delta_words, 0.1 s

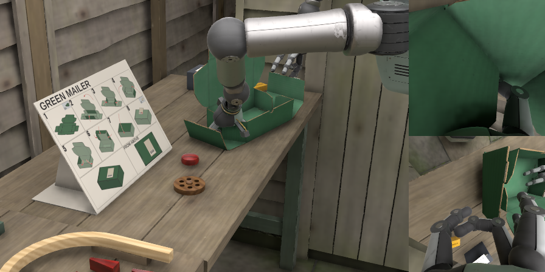R 310 578 1930, -28 90 -32, -58 -43 -69, 0, tips 0 -19 143, 23 79 144, 0 -22 97, -23 79 144. L 60 692 1659, -15 79 60, -84 21 -50, 0, tips 0 13 129, 23 -86 141, 0 -4 130, -23 -77 145. Base. Camera 702, 0 39 92, 100 -1 0

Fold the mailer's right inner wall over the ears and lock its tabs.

R left 2 down 1 away 2 ccw 1 open 1t500500500i500500500m500500500r500500500 L down 15 near 2 tipaway 1 tipleft 2 open 1t500494497i500507504m500510494r500500500 B500500500
